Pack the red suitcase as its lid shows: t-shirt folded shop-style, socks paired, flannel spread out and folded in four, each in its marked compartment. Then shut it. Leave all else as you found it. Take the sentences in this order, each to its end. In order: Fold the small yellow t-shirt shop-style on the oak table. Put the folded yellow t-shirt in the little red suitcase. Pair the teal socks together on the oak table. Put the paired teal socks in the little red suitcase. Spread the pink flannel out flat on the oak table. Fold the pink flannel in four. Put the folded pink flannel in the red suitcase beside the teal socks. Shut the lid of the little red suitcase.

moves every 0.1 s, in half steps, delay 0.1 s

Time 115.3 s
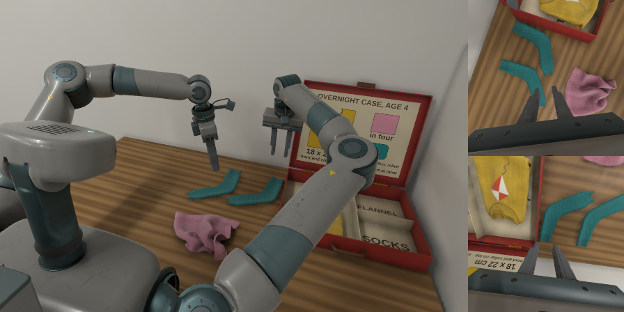C528 R549624485507597524404500527035e569576389 L493627462520598505522500402031e395558442

R487518522 L519502495500500500500
R489512513 L512500497
hold
hold
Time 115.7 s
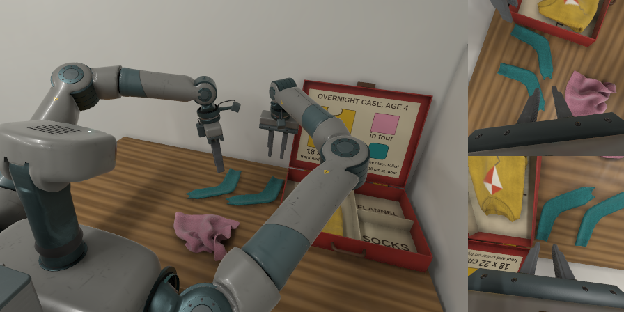C528 R547628489507597525403500526032e567578393 L497628462520598504522500402031e399559442

hold
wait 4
L495498497
hold
hold
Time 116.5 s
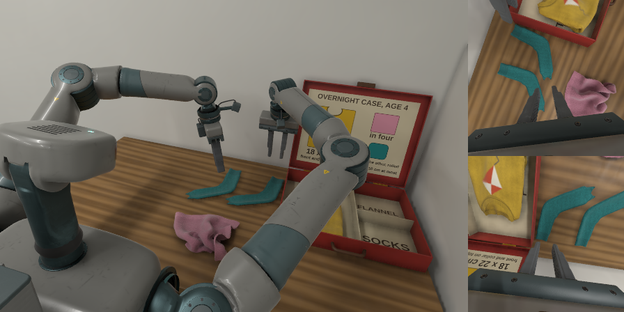C528 R547627489507597525403500526032e567578392 L497628462520598504522500402031e399559442

hold
R503510503498504500500 L510510500500500502500
R506526507497506503500 L523524501499502502500e537516501
R509544512493508504500 L535540502499502504500
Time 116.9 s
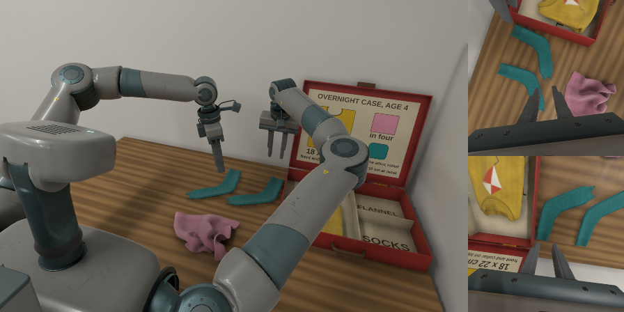C528 R547629490507597524404500528032e566579393 L498629462520598504522500402031e401560442

R512554516492510502500 L540550503499502504500
R510560516492510502500 L542558502499502504500
R510562516494510501500 L540562503499502504500
R510566514492508502500 L537566501499502504500
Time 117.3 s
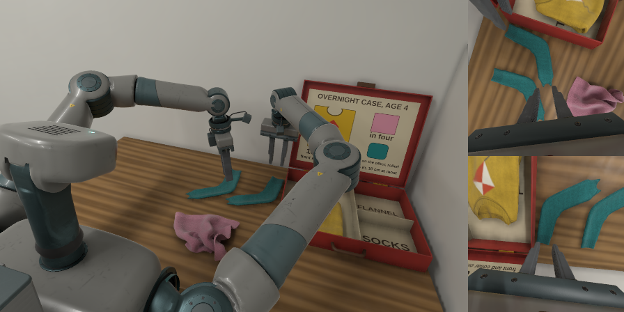C528 R549638492506598519405500533032e565583397 L505638462517598503520500402031e409564442

R510568514492508502500 L533568502501502504500e551542506
R507566511492508502500 L527568502501502504500e540540505
R504562509494508501500 L521564501500502502500e536538505
R504552507496506501500 L516558500500502502500
